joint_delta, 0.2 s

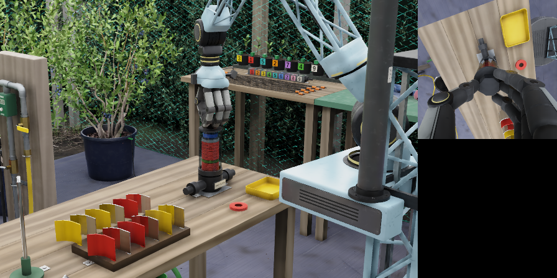R joints -36 30 -45 108 26 52 170, 669 17 242, 0 0 -100, -98 20 0, 40, tips 0 -28 175, 30 21 177, 0 35 179, -30 22 176. Torso joints 513. Camera -770 1302 745, 72 -64 -28, -66 -75 0

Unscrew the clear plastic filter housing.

R530488543497470493352484t500520493i500492498m500479495r500492498
